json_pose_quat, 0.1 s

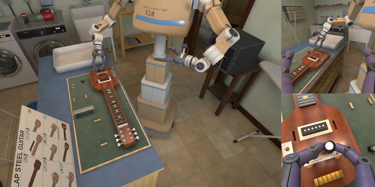R 380 -368 119, 58 27 -77, 43 -90 0, 15, tips 0 -14 145, 0 17 145. L 381 128 372, -25 -97 -7, -97 25 0, 126, tips 0 75 146, 0 -74 147. Base. Camera 1205 325 888, -65 -27 -71, -38 93 -1
{"right": {"position": [0.380, -0.368, 0.119], "rotation": [0.074, -0.917, -0.207, -0.334], "gripper": 0.015, "thumb": [0.000, -0.014, 0.145], "index": [0.000, 0.017, 0.145]}, "left": {"position": [0.381, 0.128, 0.372], "rotation": [0.541, 0.448, -0.578, 0.416], "gripper": 0.126, "thumb": [0.000, 0.075, 0.146], "index": [0.000, -0.074, 0.147]}, "base": [0.000, 0.000, 0.000]}

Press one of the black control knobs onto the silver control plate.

{"right": {"position": [0.359, -0.324, 0.118], "rotation": [0.091, -0.906, -0.247, -0.331], "gripper": 0.001, "thumb": [0.000, 0.016, 0.128], "index": [0.000, -0.026, 0.117]}, "left": {"rotation": [0.541, 0.449, -0.577, 0.415]}, "base": [0.000, 0.000, -0.001]}
